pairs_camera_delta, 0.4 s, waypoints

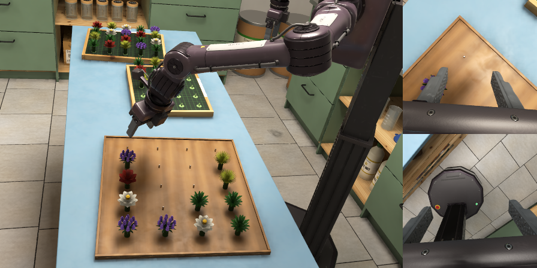R 269 -372 1593, -14 81 57, 42 -48 77, 110. L -171 -17 1159, -43 53 73, 68 -34 65, 62. Base. Camera 780, 14 -81 -57

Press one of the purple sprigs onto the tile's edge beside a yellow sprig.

R: position x=+0 y=+0 z=+0 | L: position x=-7 y=+63 z=-59 rotation rx=-0.4 ry=+1.3 rz=+1.2 | base forward=+0 left=+0 turn_left=+0.0
